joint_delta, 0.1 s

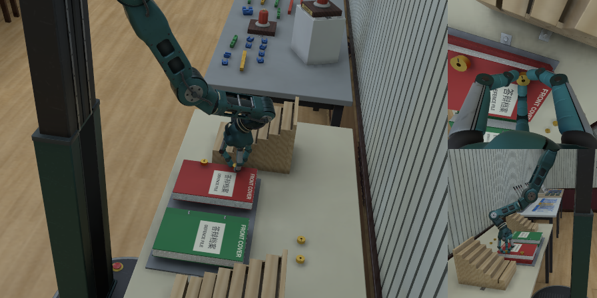R joints -29 21 52 26 -103 41, 351 207 816, -1 0 -100, 98 -22 -1, 17, tips 0 -15 151, 15 9 151, -15 9 151. Torso joints 832. Base. Camera 484 -1265 1900, -10 82 -57, 99 16 6

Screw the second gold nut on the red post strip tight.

R516477542546527590485t500523485i469482476m530483477 B500500500
